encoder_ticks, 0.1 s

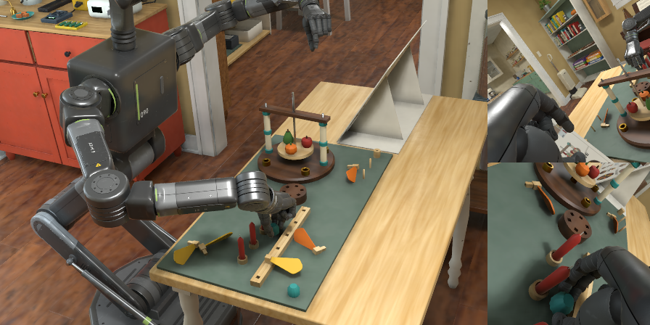R joints 80 44 -77 78 115 -68 -66, 537 -171 37, 0 8 -100, 0 100 8, 21, tips 15 29 124, 23 65 125, 6 63 125, -10 40 63, -21 39 57. L joints 118 98 -95 89 148 -73 -60, 403 452 260, 25 -46 -85, -55 66 -51, 15, tips 15 -26 124, 16 -68 125, 6 -44 74, -10 -40 66, -21 -39 60. Torso joints 211. Base. Camera 1084 -1247 955, -42 74 -52, 89 45 -8
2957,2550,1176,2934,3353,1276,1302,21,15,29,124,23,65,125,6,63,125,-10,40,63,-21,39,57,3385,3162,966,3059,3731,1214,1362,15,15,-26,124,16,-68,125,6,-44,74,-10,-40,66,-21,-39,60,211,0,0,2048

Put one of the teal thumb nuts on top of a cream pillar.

2976,2553,1186,2943,3355,1256,1322,6,16,35,123,23,62,124,6,59,124,-10,40,60,-20,39,55,3385,3162,966,3059,3731,1214,1362,14,15,-26,124,15,-68,125,6,-44,74,-10,-40,66,-21,-39,59,211,0,0,2048
